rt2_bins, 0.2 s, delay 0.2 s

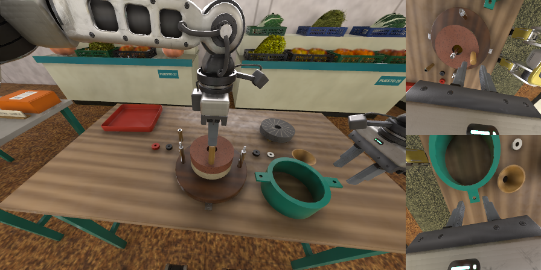R 351 -361 132, 0 14 -99, 100 -3 0, 42. L 376 -4 216, 0 -1 -100, -100 3 0, 29. Base. Head 3 41. Camera 124 5 438, 75 5 -66, 6 -100 0

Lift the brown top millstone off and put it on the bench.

0 128 128 128 128 128 128 158 128 128 127 128 128 128 188 128 128 128 128 128
